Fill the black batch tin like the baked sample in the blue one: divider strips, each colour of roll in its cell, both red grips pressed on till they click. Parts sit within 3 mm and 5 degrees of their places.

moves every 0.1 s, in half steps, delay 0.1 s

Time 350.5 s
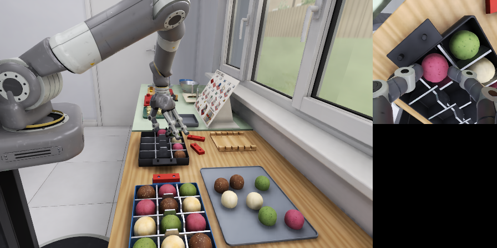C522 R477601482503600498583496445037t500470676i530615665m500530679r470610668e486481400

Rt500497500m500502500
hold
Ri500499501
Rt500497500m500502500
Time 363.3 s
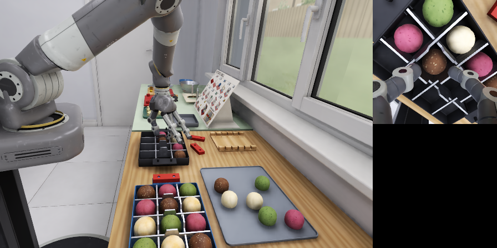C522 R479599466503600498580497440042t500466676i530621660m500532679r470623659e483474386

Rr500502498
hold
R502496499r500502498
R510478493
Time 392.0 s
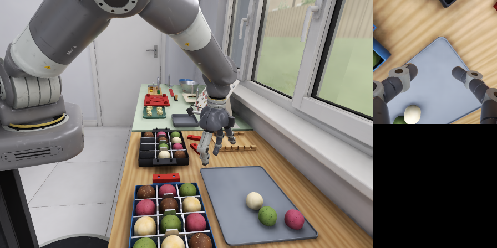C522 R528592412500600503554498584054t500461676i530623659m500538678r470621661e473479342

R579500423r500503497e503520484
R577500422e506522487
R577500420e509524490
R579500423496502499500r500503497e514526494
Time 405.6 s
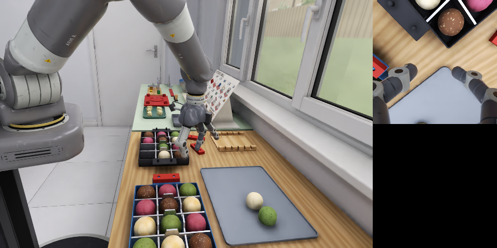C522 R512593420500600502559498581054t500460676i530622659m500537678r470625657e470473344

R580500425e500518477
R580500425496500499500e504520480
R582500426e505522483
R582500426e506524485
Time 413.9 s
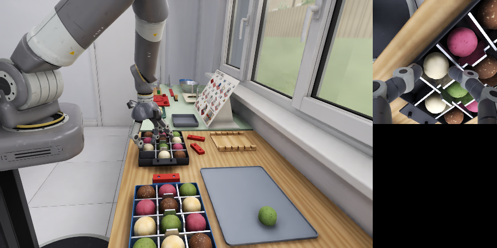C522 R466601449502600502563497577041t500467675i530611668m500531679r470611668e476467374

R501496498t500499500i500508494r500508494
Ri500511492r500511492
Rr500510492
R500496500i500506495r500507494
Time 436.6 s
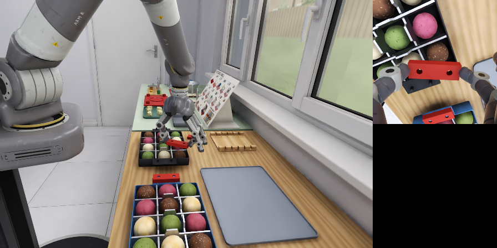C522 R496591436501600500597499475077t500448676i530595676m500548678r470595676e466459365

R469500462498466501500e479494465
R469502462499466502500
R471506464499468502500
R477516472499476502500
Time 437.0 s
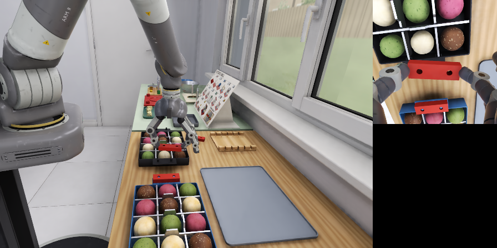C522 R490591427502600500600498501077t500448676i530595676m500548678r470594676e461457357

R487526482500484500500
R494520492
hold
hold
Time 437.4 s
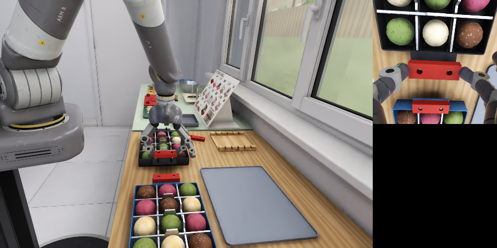C522 R486595423501600501599499515077t500448676i530595676m500548678r470594676e460458355

hold
R500500500
R500504500498498499500
R500510500
R500512500498498499500
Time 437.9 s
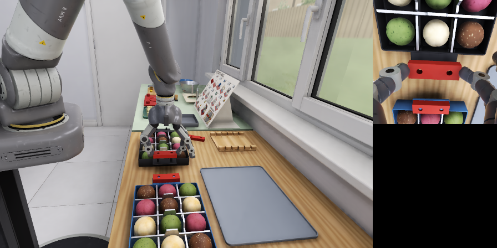C522 R486596423502600500599499515077t500448676i530595676m500548678r470594676e461458356

R498510499498498499500
R498510499
R500512500
R500510500
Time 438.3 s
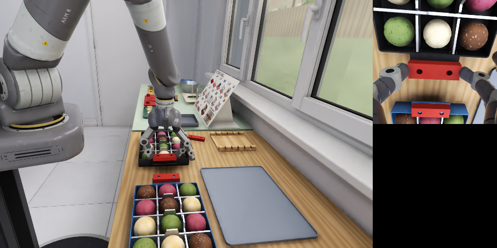C522 R486598423502600499599499516077t500448676i530595676m500548678r470594676e463459357

R500510500
R500510500
R500510500
R500512500
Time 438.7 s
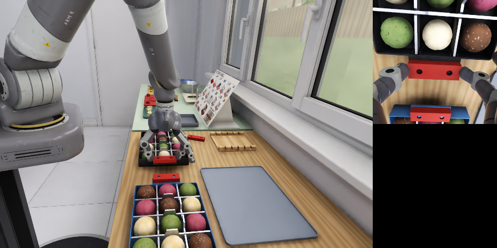C522 R486601423502600499599499516077t500448676i530595676m500548678r470594676e464460358

R500514500
R501514498
R501514498
R502500501
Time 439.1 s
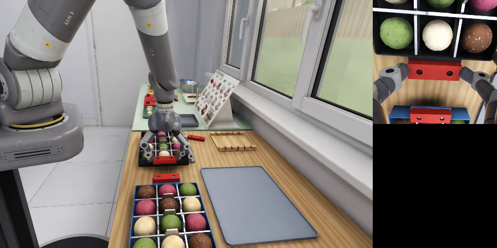C522 R486601423502600499599498516077t500449676i530595676m500548677r470594676e465460359

hold
hold
R500502500
hold
hold
R500500500
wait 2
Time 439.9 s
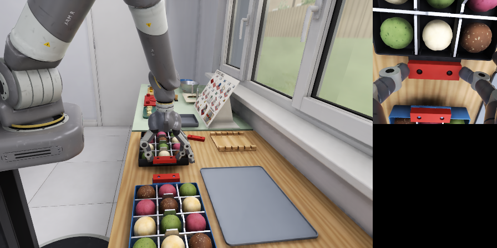C522 R486601423502600499599499516077t500448676i530595676m500548678r470594676e465460359

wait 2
Rt500518498m500473496
Rt500501500m500499500
Rt500499500m500501500
Rt500498500m500502500
Rt500498500m500501500
Rt500498500i500502499m500502500r500502499
R500486500t500498500
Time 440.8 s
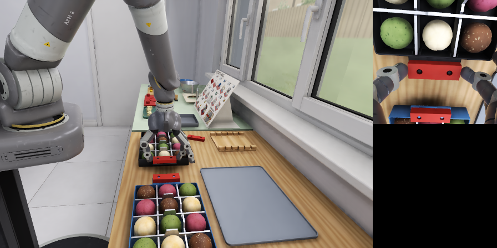C522 R486601423502600499599498516083t500446676i530595676m500551678r470594676e464460359

R501462498m500501500
R501444498t500489500i500529481m500507500r500530481
R500442500t500488500m500504500
R500458500t500495501i500519487m500492500r500520487e471486485
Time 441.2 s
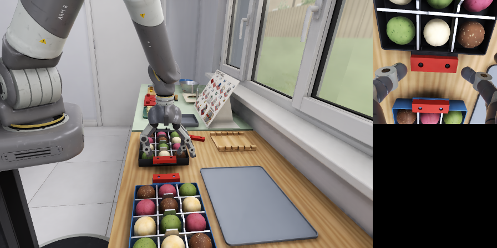C522 R486594423502600499599498516088t500443676i530602673m500554678r470601673e459456357

R500482500t500493500i500508493m500503500r500508494
Rt500504499m500504500
Ri500503498
hold
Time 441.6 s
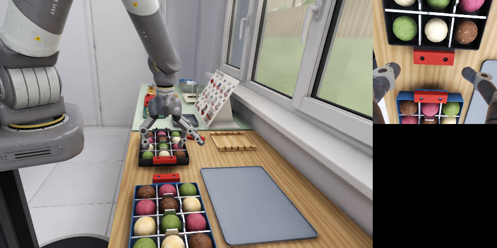C522 R486588423502600499599498516099t500433677i530623658m500556678r470624657e455454355

Rt500500501i500498501m500503500r500498501
Rt500491503i500490509m500510502r500491508
Rt500481503i500479515m500519502r500479515
Rt500473500i500472518m500527500r500472518
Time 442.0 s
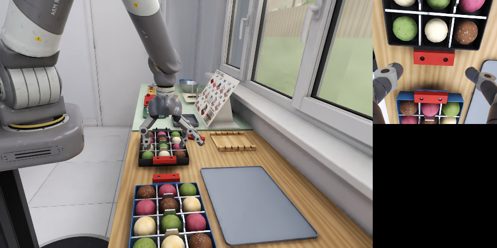C522 R486588423502600499599499516102t500436677i530622659m500562679r470622659e455454355

Rt500481499i500478513m500517499r500477513
Rm500513498r500490504
Rt500492498i500499499
Rt500495498i500497500r500498500
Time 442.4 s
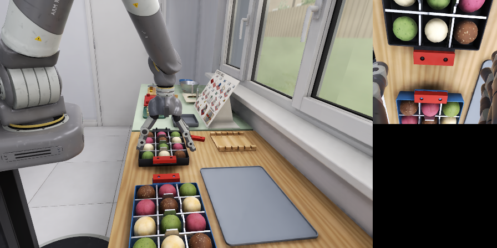C522 R486588423502600499599499516151t500413678i530594678m500586679r470593678e455454355

Rr500497501
R504500507500496500500t500508499i500489501m500491500r500489501
R512500524500488500500t500511499i500487500m500488500r500486500
R520502539500480500500t500511500i500489500m500489500r500489500
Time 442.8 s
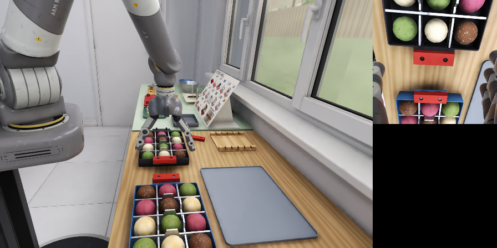C522 R487588424502600499598499519149t500412676i530586679m500585679r470586679e457455356

R522502548501478498500t500509499i500489499m500489499r500490499
R521502550501476498500t500507500i500489500m500489500r500489500
R523500550501476498500t500507500i500489500m500489500r500489500
R525502551501476498500t500507500i500488500m500488500r500488500
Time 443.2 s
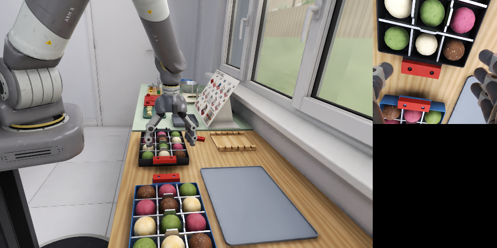C522 R491589433502600499594498533126t500423676i530573678m500572678r470573678e463458361

R523502548501476498500t500507500i500488500m500488500r500488500e537526523
R523502550502476501500t500508500i500488500m500488500r500488500e536528521
R523502550502476501500t500508500i500488500m500488500r500488500e530524525
R523502550501476498500t500509500i500488500m500488500r500488500e529522529
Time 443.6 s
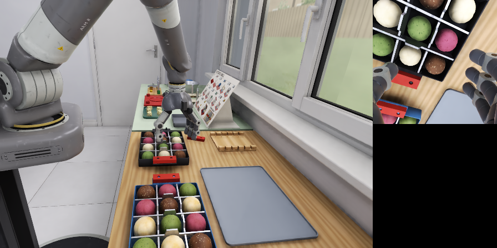C522 R496589444502600500586498550105t500430676i530559678m500558678r470559678e471463366

R523500550501476498500t500510500i500488500m500488500r500488500
R525500549501474498500t500511500i500488500m500488500r500488500
R523502548502476499500t500511500i500488500m500488500r500488500
R523502550502476499500t500511500i500488500m500488500r500488500
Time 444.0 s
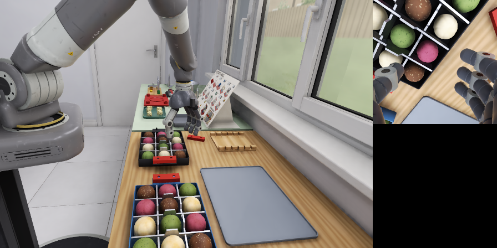C522 R501589455503600501575497566080t500440676i530544678m500544678r470545678e477468373

R523502550502476499500t500511500i500490500m500495500r500490500
R523502550501476498500t500511500i500495500m500495500r500495500
R523502548501476498500t500512500i500496500m500496500r500496500
R525502549502476499500t500512500i500498500e520528531
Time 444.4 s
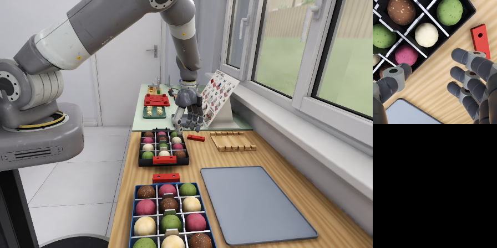C522 R506590466502600502562497579059t500453676i530532678m500535678r470532678e482473381

R523502548502476499500t500504500i500499500m500499500r500499500e520530531
R523500550501476498500t500508498i500495499m500495499r500495499e517528534
R523500550501476498500t500504499i500499500m500499500r500499500e514526537
R523504548502476501500t500509498i500496499m500496499r500496499
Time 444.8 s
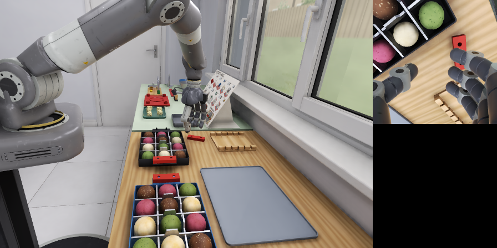C522 R512590477502600503546496589046t500462676i530530678m500531678r470530678e486480388

R524506547502476501500t500517496i500493498m500492498r500493498
R519514541501480498500t500501500i500501500m500499500r500501500
R514526531501486498500t500498501i500504501m500504501r500504501
R507524519502492499500
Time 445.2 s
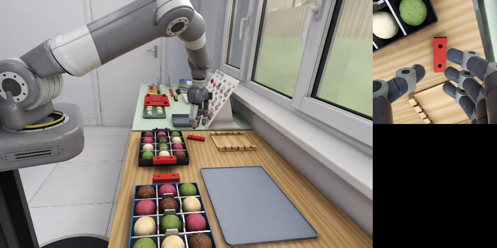C522 R517592487501600504530496595028t500474674i530525677m500525677r470525677e489486397

R505512506
Rt500498501m500501500
R500500500500500500500
R500500500
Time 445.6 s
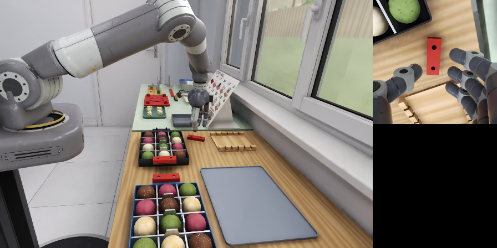C522 R518595490502600505526495596039t500468676i530530678m500530678r470530678e490489399

hold
R500510500
R499530502
R499546502
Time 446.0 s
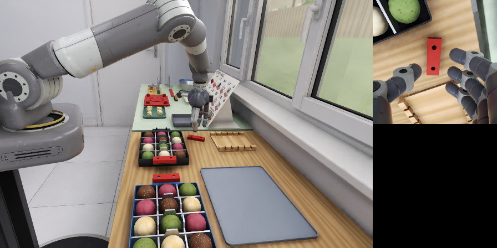C522 R518596490501600505526495596040t500467676i530530678m500530678r470530678e490489399

R500550500e514532508
R501544498
R500534500500500500500
R499520502
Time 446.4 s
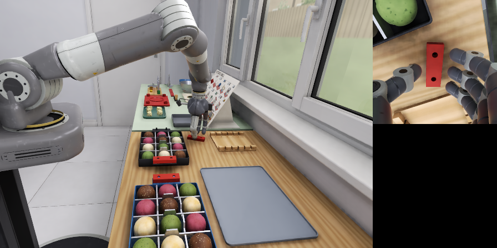C522 R518607490501600505526495596040t500467676i530530678m500530678r470530678e493496401

hold
hold
Rt500504500i500496500m500496500r500496500
Rt500512500i500488500m500488500r500488500
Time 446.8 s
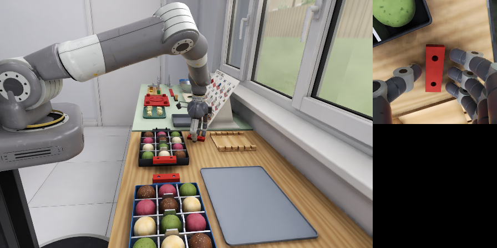C522 R518609490501600505526495596040t500467676i530530678m500530678r470530678e493496402

Rt500512500i500488500r500488500
Rt500512500i500489500m500489500r500489500
Rt500507497i500498498m500498498r500498498
Rt500519491i500492496m500492496r500492496
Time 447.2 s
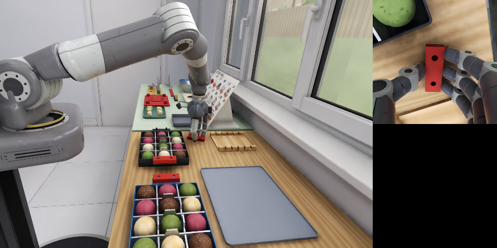C522 R518609490501600505526495596024t500474677i530521679m500521679r470521679e493496402

Rt500529485i500486494m500487494r500486494
Rt500529486i500485494m500485494r500485494
Rt500529487i500483494m500483494r500483494
Rt500528487i500482494r500482494
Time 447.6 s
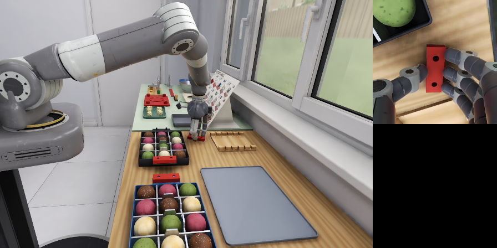C522 R518609490501600505526495596021t500477675i530522678m500522678r470522678e493496402

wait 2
R500476500
R500452500
R498432499500498500500
R492428500e485464487
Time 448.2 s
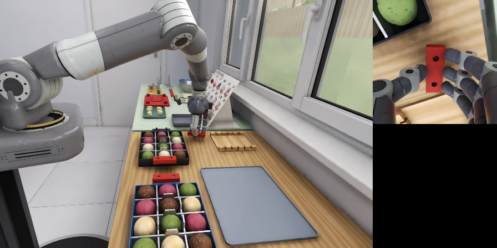C522 R518602490501600505526495596021t500477675i530522678m500522678r470522678e492493401

R466442503500490500500e484466489
R438462507500482500500e485468496
R416482511498476499500e487474502
R407494513498474499500e488480507
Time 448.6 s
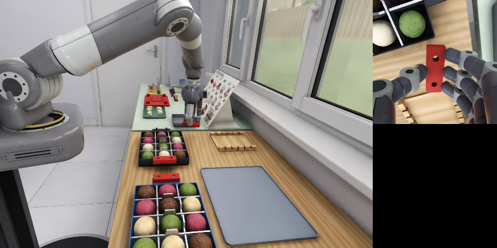C522 R508591491501600505517495598021t500477675i530522678m500522678r470522678e488485398

R405500512499474502500e489484509
R405500510499474502500e490486512
R405500510499474502500e490488514
R412504510499476502500e491492518
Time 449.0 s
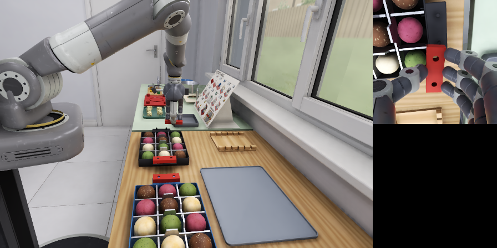C522 R487591494500600505496495600021t500477675i530522678m500522678r470522678e486481400

R437516509500482500500e499504518
R465526505500490500500e504512514
R487522501e504510507
hold
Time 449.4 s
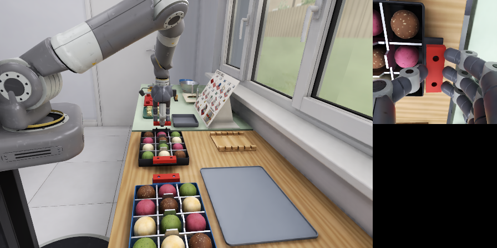C522 R475595495500600504485496599021t500477675i530522678m500522678r470522678e485481404

hold
hold
R500500500
R498504499502500501500
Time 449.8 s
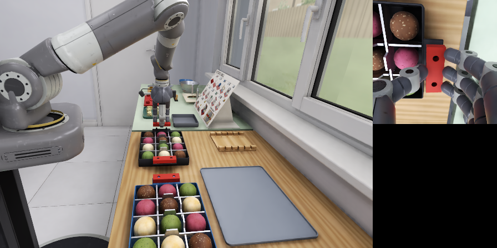C522 R475595495500600504485496599021t500477675i530522678m500522678r470522678e485481404

R498508499
R501510498504502499500
R501512498
R501512498
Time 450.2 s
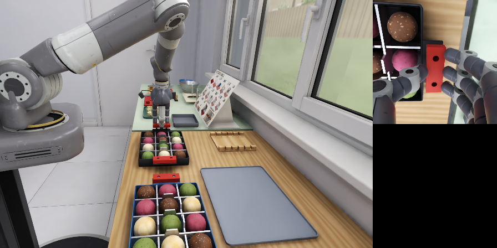C522 R475597495500600507486494599021t500477675i530522678m500522678r470522678e486482404

R500510500
R500510500
R500510500
R500512500
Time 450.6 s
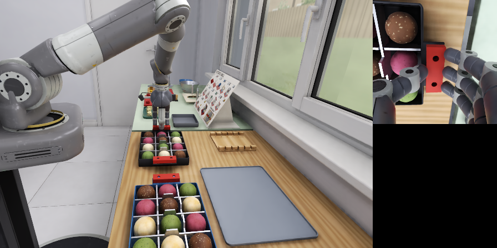C522 R475600495500600507486493599021t500477675i530522678m500522678r470522678e486483404

R500510500
R500512500
R500516500
R499516502
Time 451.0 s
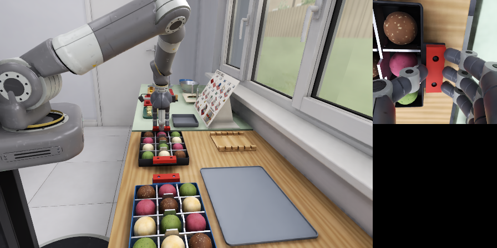C522 R475601495500600507486493599021t500477675i530522678m500522677r470522678e487484405

hold
hold
R499502502
hold
hold
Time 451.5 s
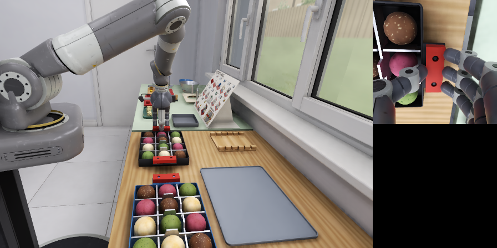C522 R475601495500600507486493599021t500477675i530521678m500521677r470521678e486484404

hold
hold
hold
R500500500
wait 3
Rt500520493i500489497m500489497r500489497
Rt500505498i500497499m500497499r500497499
Rt500499500i500501500m500501500r500501500
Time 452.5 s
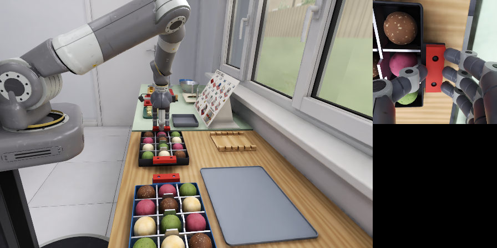C522 R475601495500600507486493599022t500476675i530522678m500522678r470522678e486483404

Rt500498500i500502500m500502500r500502500
Rt500498500i500502500m500502500r500502500
Rm500502500
Ri500501500r500501500
hold
R500492500
R500472500
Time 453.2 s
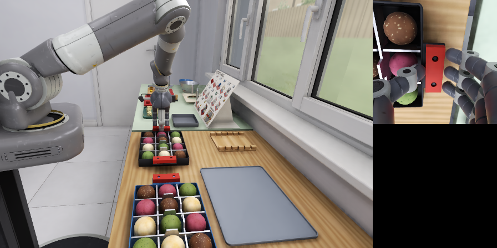C522 R475601495500600507486493599029t500473676i530524678m500525678r470524678e486483405

R499448496t500495500i500506500m500505500r500506500
R499428481498500499500t500486500i500515500m500514500r500515500
R498420464t500480500i500520500m500520500r500520500e476454453
R499418448496500501500e474454440
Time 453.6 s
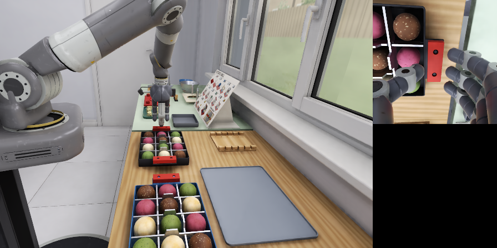C522 R475591493500600507486494599037t500469676i530530678m500530678r470530678e483477401

R499422437e467450434
R496424434496500501500e461450433
R495424432494500500500e459454434
R497422432
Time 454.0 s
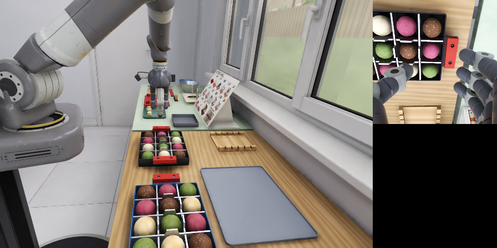C522 R474573480500600505486495599068t500453676i530545678m500545678r470545678e476466386

R497422432495500503500
R497424432493500502500
R499430439e453474445
R497444451496500501500e467484457
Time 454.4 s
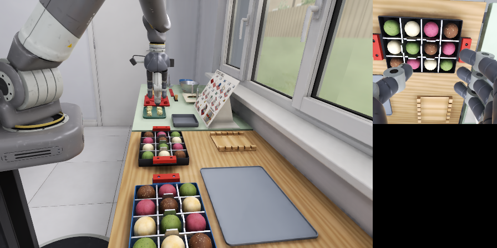C522 R473556466500600502486498599069t500453676i530545678m500545678r470545678e464457370

R497462466496500501500e477490472
R499482483
hold
hold
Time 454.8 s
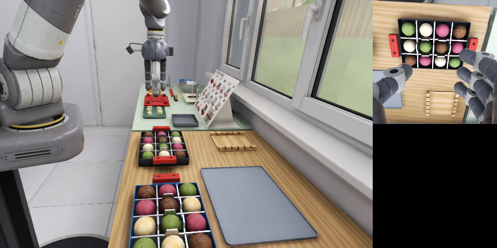C522 R473547458500600501486499599069t500453676i530545678m500545678r470545678e459454363

hold
hold
hold
hold
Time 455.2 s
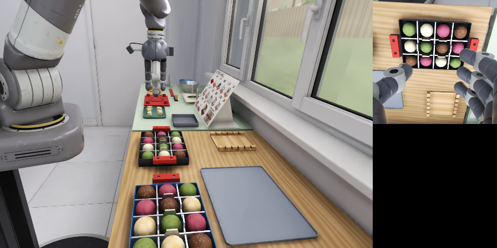C522 R473547458500600500486500599069t500453676i530545678m500545678r470545678e459454363

hold
hold
hold
hold
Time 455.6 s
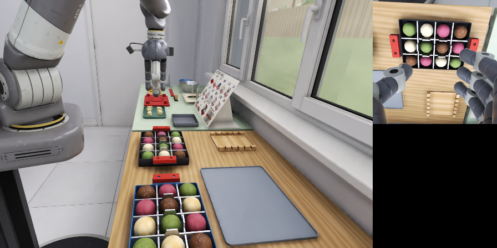C522 R473547458500600500486500599069t500453676i530545678m500545678r470545678e459454363

hold
hold
hold
hold
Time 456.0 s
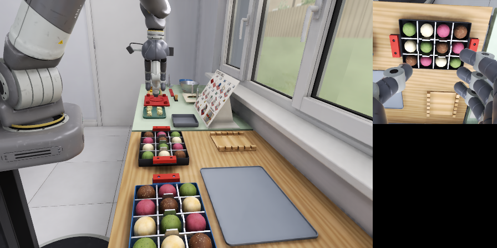C522 R473547458500600500486500599069t500453676i530545678m500545678r470545678e459454363

done
